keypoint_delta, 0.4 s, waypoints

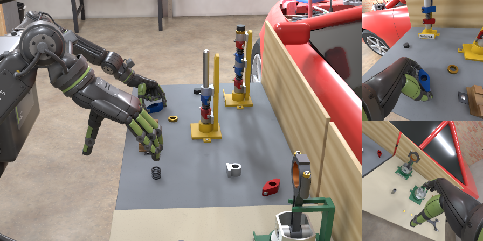R -110 437 748, 0 100 0, 100 0 2, 96, tips 15 -12 123, 21 106 124, 4 106 125, -13 107 122, -28 104 102. L -110 801 1672, 29 87 -40, -81 0 -59, 48, tips 15 -3 125, 15 -88 125, 6 -43 74, -10 -40 66, -21 -39 59. Base. Camera 816, -1 46 89, 100 2 0

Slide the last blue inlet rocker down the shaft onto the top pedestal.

R500500500 L500496500514499511486500490t500483500i501517499m500500498r500500497l500499498 B500500500
